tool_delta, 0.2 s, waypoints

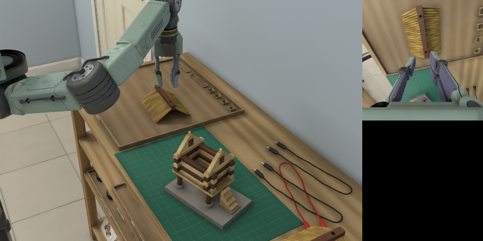R -36 640 1162, 0 100 -1, 97 0 25, 32. Base. Camera 779, 1 56 83, 100 -1 0

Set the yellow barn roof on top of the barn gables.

R548502537499500480500 B500500500
